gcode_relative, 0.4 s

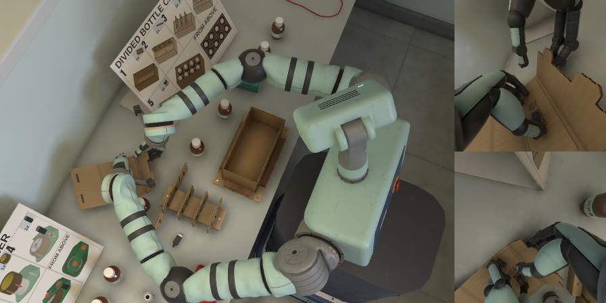R 634 98 46, 54 57 -62, -44 -44 -78, 26, tips 13 22 104, 18 61 106, 3 60 106. L 658 150 -1, -3 -5 -100, -72 70 -1, 21, tips 13 -16 90, 14 -62 90, 5 -37 62. Base. Camera 215 419 1326, 14 -32 -94, -91 -41 0

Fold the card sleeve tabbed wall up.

T1 G91 G1 X-5.3 Y21.5 Z5.1 A0.0 B0.0 C0.0 S19.1
T1 M100 (index) -0.1 -3.9 -0.6
T1 M100 (middle) 0.0 -2.5 -1.5
T2 G91 G1 X-0.3 Y0.2 Z0.3 A0.0 B0.0 C0.0 S13.4
T2 M100 (thumb) 0.7 -5.4 -1.8
T2 M100 (index) 1.1 3.6 -1.1
T2 M100 (middle) 0.0 0.1 -2.4
